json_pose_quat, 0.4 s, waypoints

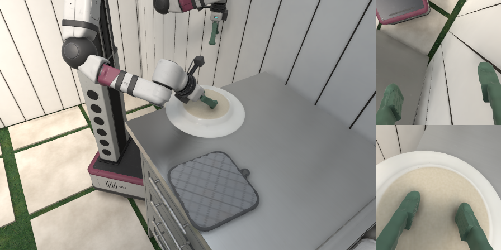R 407 -256 44, 48 54 -69, 75 -66 1, 50. L 371 213 37, 0 0 -100, 0 100 0, 100. Camera 450 -926 568, -10 71 -70, 98 20 7
{"right": {"position": [0.407, -0.256, 0.044], "rotation": [0.159, -0.838, -0.378, -0.359], "gripper": 0.050}, "left": {"position": [0.371, 0.213, 0.037], "rotation": [0.002, 0.000, 1.000, 0.000], "gripper": 0.100}}

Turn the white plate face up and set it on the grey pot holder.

{"right": {"position": [0.357, -0.274, 0.034], "rotation": [0.156, -0.842, -0.382, -0.349]}, "left": {"position": [0.372, 0.212, 0.037], "rotation": [0.001, 0.000, 1.000, 0.001]}}
